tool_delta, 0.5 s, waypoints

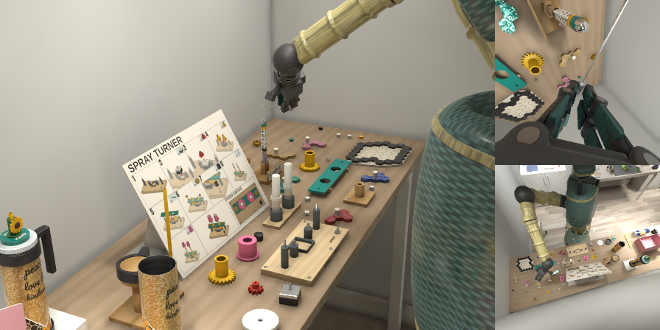R 101 706 1995, 2 76 65, -46 -58 68, 12. Base. Camera 926, -1 41 91, 100 3 0

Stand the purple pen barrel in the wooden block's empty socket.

R432401455505517571488 B500500499
